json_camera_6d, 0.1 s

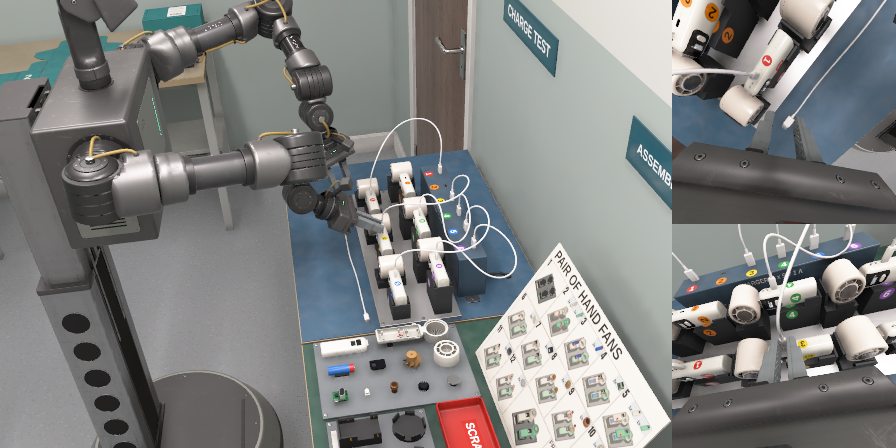R 99 4 1739, 87 33 36, 12 57 -82, 10. L 16 -103 1886, 31 80 51, -82 50 -27, 28. Base. Camera 1105, -8 -81 -58
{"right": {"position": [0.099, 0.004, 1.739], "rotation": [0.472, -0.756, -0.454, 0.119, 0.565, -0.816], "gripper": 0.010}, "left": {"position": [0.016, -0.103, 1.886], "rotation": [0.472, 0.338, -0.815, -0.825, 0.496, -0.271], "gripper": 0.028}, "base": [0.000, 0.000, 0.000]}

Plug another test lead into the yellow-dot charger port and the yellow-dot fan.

{"right": {"position": [0.100, 0.012, 1.745], "rotation": [0.489, -0.748, -0.449, 0.119, 0.567, -0.815], "gripper": 0.000}, "left": {"position": [0.017, -0.103, 1.887], "rotation": [0.472, 0.338, -0.814, -0.825, 0.495, -0.272], "gripper": 0.028}, "base": [0.000, 0.000, 0.000]}
